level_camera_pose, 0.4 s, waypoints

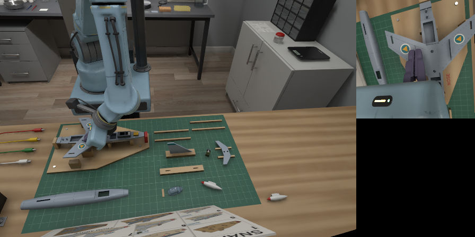R -249 499 412, -64 76 -8, -13 -1 99, 0. Base. Camera 583, 4 70 72, 100 -6 0
R438625353436576492487499599000 B500500500

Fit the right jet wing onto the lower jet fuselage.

R437627352436576492487500599000
